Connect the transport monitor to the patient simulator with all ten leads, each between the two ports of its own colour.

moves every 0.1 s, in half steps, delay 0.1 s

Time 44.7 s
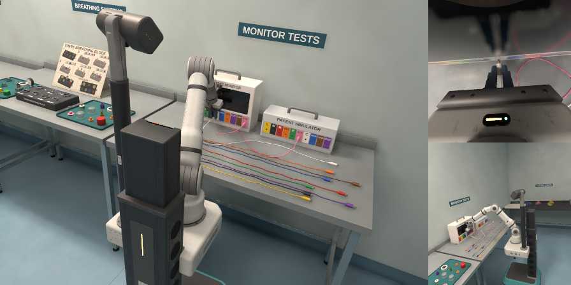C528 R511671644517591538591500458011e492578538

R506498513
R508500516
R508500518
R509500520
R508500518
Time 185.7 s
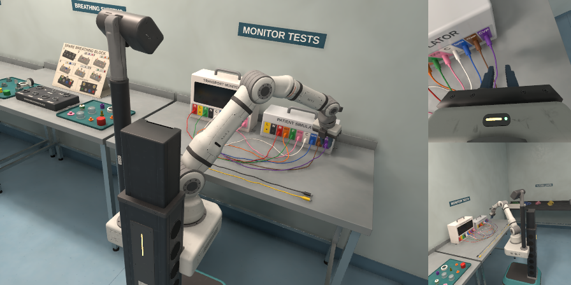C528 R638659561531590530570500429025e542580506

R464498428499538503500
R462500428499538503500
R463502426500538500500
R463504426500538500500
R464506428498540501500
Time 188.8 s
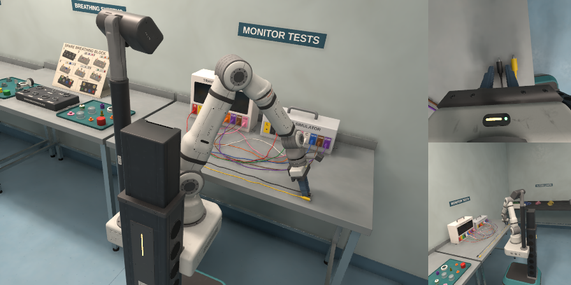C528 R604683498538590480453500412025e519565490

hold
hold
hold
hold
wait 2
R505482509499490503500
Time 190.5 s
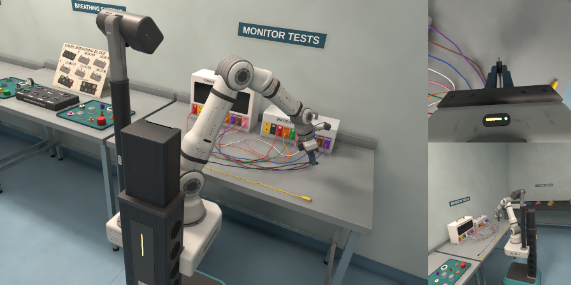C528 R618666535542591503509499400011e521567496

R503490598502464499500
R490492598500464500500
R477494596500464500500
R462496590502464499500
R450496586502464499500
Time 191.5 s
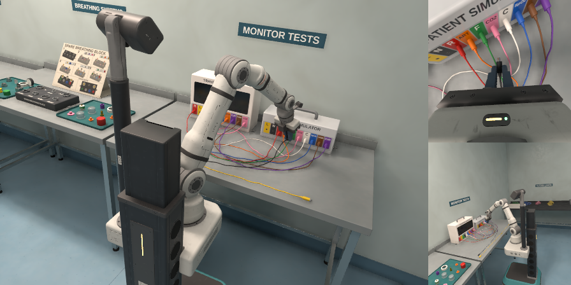C528 R598665582531591530570500428011e520570509

R433512571501466502500
R442518567501468502500
R456520563500470500500
R475522552500476500500
R492520540501482502500
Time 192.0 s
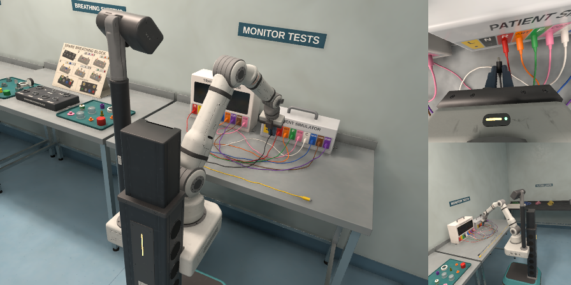C528 R583669601521591537588499452011e518572516

R501512521
R500504506502498499500
hold
hold
hold
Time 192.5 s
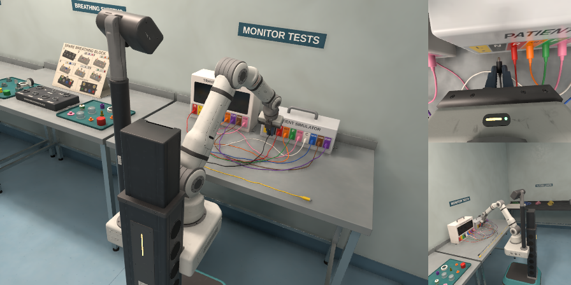C528 R583671605518590539591500457011e520574520

hold
R508500510
R513500521
R511502522
R507500515
R506498511
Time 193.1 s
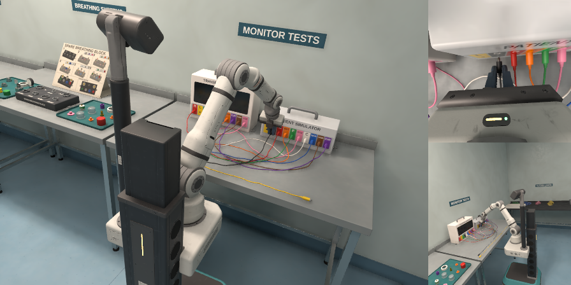C528 R585671608518591538590500457011e521576522

R508500510
R508500512
R509500514
R510500518
R511500520
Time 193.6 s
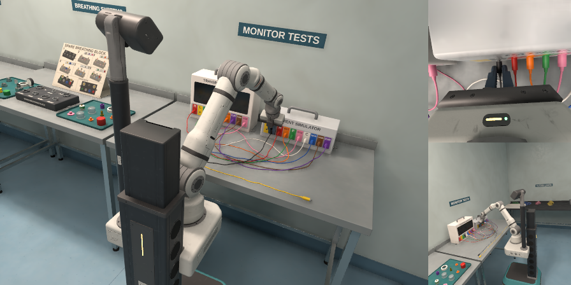C528 R585671610517591538591500458011e523577524

hold
hold
R504500507
R502500499
R499500498
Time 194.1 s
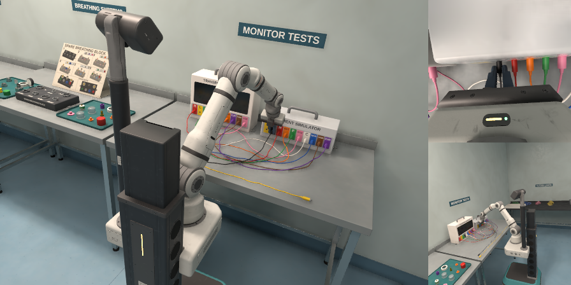C528 R586671610517591537591500458011e523578524

hold
hold
R500498500500500500514
hold
R499500498
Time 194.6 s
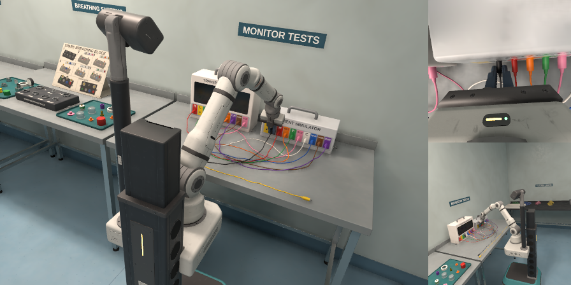C528 R586671611518590539591500458014e522577524

hold
R499490496
R497470491
R479458482500496500500
R451456474500488500500
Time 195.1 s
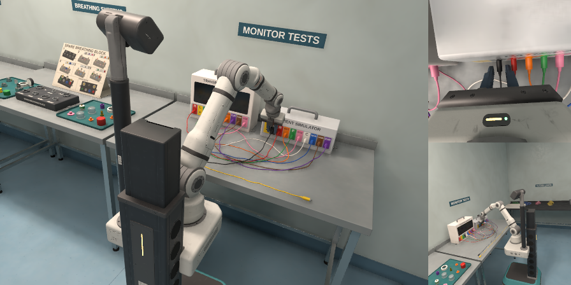C528 R585669609518591538591500458025e521576522

R422464473500482500500
R402472478500476500500
R391482483498472501500
R388488486498472501500
R387492489501472502500
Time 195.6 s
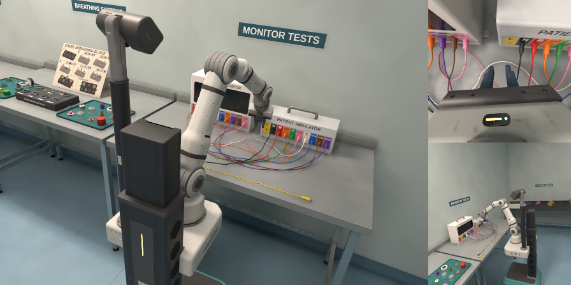C528 R564660603511591541597499474025e509567511

R385494490501472502500
R385496490498472501500
R386498491498472501500
R387498491501472502500
R387500491501472502500
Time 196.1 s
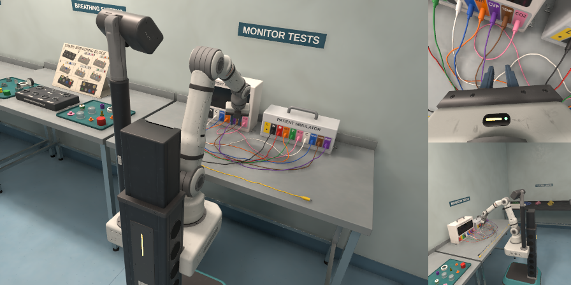C528 R533659600501591542600499500025e497562502

R386500493500470500500
R384502494500470500500
R386504493501472502500
R386504493499472503500
R386506493499472503500
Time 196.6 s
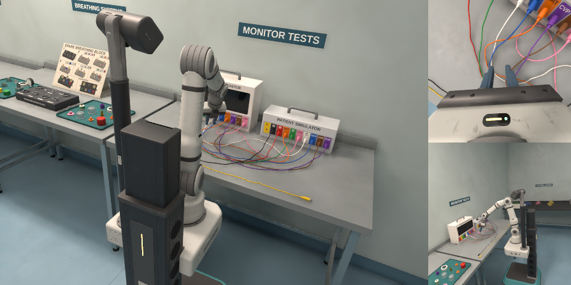C528 R502659598489591541596499527025e490560495

R387506495501472502500
R386506493500472500500
R385506496500472500500
R385508496501472502500
R387510495501472502500
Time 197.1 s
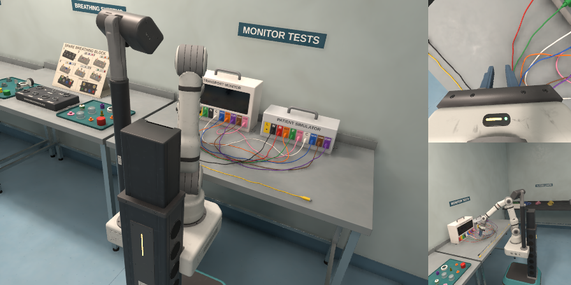C528 R471661596479591536586499551025e485560495

R387510495501472502500
R387512495499472503500
R387514495499472503500
R387516497500470500500
R387518497500470500500
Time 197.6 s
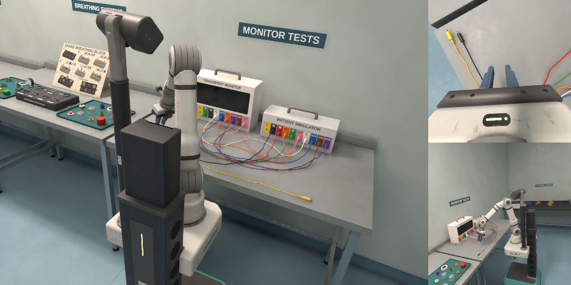C528 R440664594470591530570500571025e479562501

R387520495501472502500
R393524495501474502500
R402528497499474503500
R422532498498478501500
R445534499500484500500
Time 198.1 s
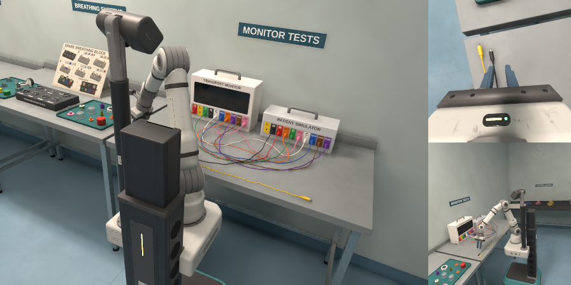C528 R411670592464591521549500587025e469566512

R468526500501490502500
hold
hold
R500498500
hold
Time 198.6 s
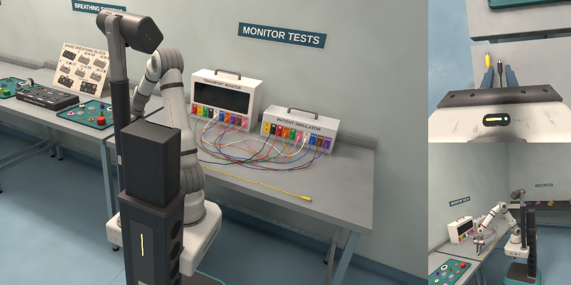C528 R403675592462591518542500591025e464569517

R500508500
R498522501500502500500
R498532501
R500530500
R500520500
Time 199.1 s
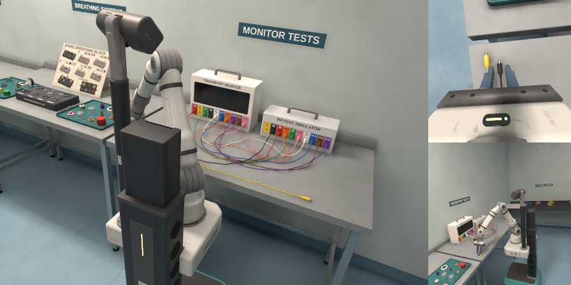C528 R403680592462591518543500590025e463570519

R500512500
hold
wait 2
R500502500500500500475
hold
hold
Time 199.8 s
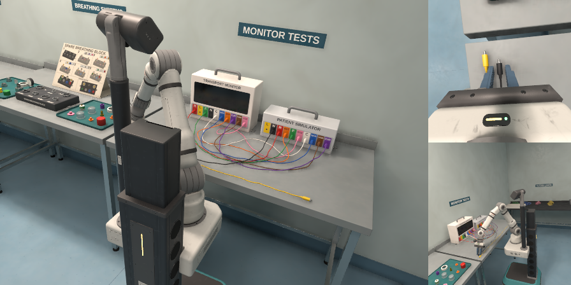C528 R403682592462591518543500590025e462571520

hold
hold
hold
hold
hold
R505480503500510500500
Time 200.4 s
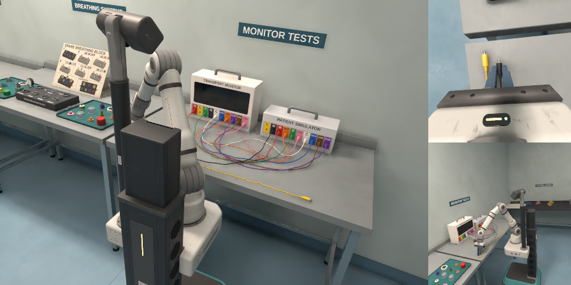C528 R403682592462591518543500590011e462571520

R517458507500522500500
R537444515500530500500
R557444525500536500500
R574450532500538500500
R585458535499538498500
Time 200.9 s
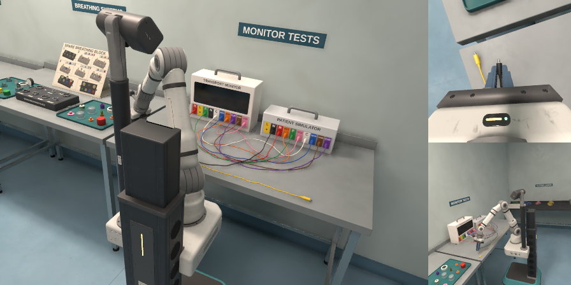C528 R413671597467590527564500577011e467567514

R592468537499538498500
R593476539501538497500
R593482539502538499500
R593486541500538500500
R594490543499538498500
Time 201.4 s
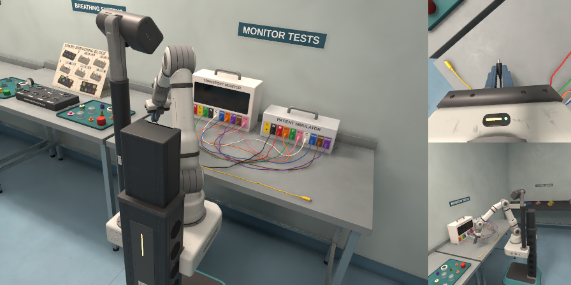C528 R437663607478590537587500550011e475564509

R594492543499538498500
R594496543502538499500
R594500543502538499500
R592502543499538498500
R593504545499538498500
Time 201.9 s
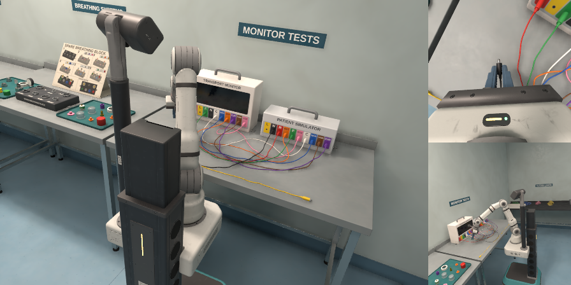C528 R463662619493591542599501516011e480565513

R592506548500538500500
R590510548502538499500
R586516550501538497500
R583518553499538498500
R574522553500536500500
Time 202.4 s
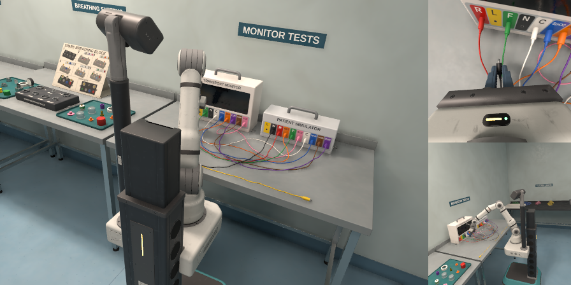C528 R488665632508591541598500480011e484569524

R562524549502532499500
R543524541501524497500
R528520533499516498500
R514512518500508500500
hold
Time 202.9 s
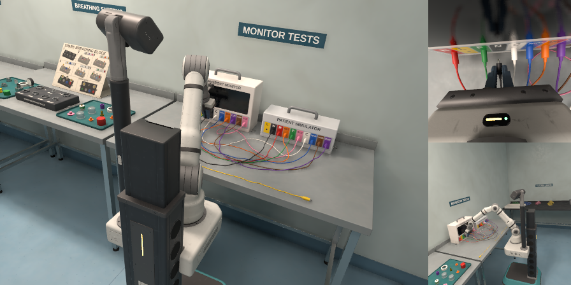C528 R501671644518591538591500458011e488577537

hold
hold
R504498511
R509498520
R511500520
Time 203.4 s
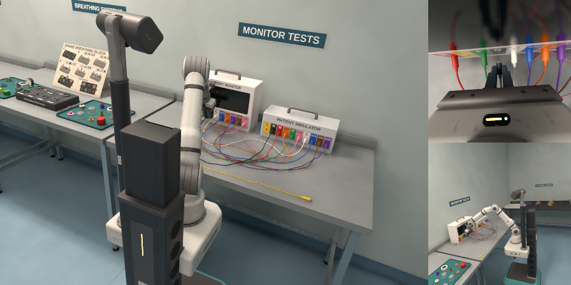C528 R501671645518591538591500458011e488578538

R506500513
R506498511
R506500511
R506498513
R507498515
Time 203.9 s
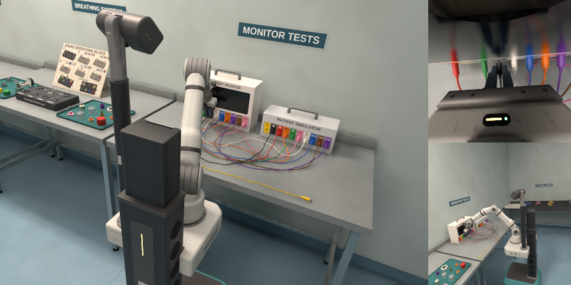C528 R503671648518591538591500458011e489580541

R508498518
R509498520
hold
hold
R502498506
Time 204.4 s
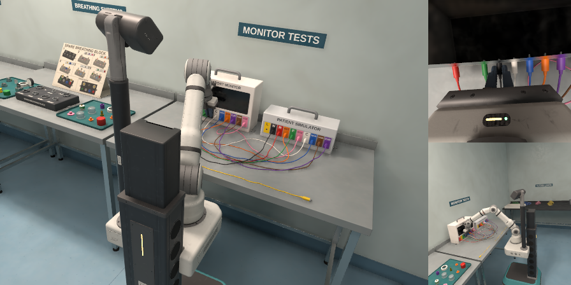C528 R504671650517591536591500458011e489582543

R499498498
R499498496
hold
hold
R499498498
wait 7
R500498500500500500514
